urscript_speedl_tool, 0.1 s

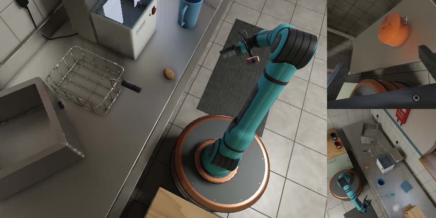R 418 1041 820, -89 42 -20, 13 64 75, 110. Camera 1744, 5 92 40, 100 -6 0

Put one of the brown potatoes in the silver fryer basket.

speedl(in_tool([0.017, 0.073, 0.022, 0.16, 0.51, 0.15]), a=5)
rq_move(1)
